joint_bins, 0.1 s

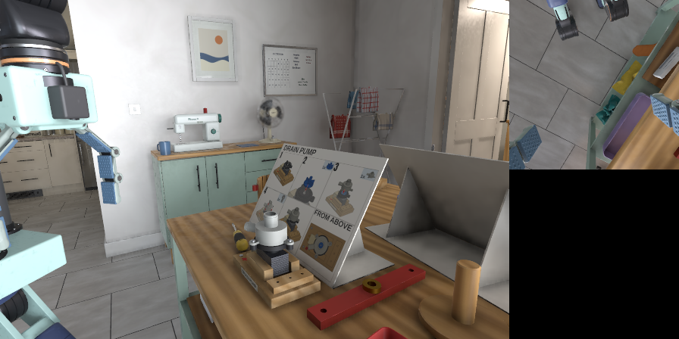R joints 6 4 -1 104 0 72 -7, 429 -52 248, 0 0 -100, 0 100 0, 138. Torso joints 229. Base. Camera 773 -295 374, -32 92 -20, 95 32 -4

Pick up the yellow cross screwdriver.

128 128 128 128 128 128 128 255 128 143 118 140
